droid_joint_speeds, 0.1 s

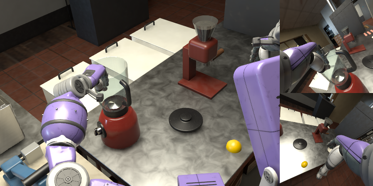R joints 145 25 -67 92 -98 110 -116, 481 -50 409, 0 0 -100, 100 0 0, 96, tips 15 -12 123, 21 106 124, 4 106 125, -13 107 122. L joints 5 106 32 81 131 -39 -28, 579 440 323, 46 -16 -87, -83 26 -49, 0, tips 15 -36 123, 17 -52 124, 5 -50 124, -13 -55 121. Torso joints 429. Camera -298 280 977, 78 4 -62, -2 -100 -9

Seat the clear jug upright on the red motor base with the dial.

[0.00, 0.02, 0.01, 0.02, 0.01, 0.00, 0.00, 0.00, 0.000, 0.000, 0.000, 0.000, 0.000, 0.000, 0.000, 0.000, 0.000, 0.000, 0.000, 0.000, 0.03, -0.01, -0.01, 0.03, -0.03, 0.00, 0.03, 0.99, 0.000, 0.000, 0.000, -0.003, -0.014, 0.001, 0.000, 0.000, 0.000, 0.000, 0.000, 0.000, 0.000]
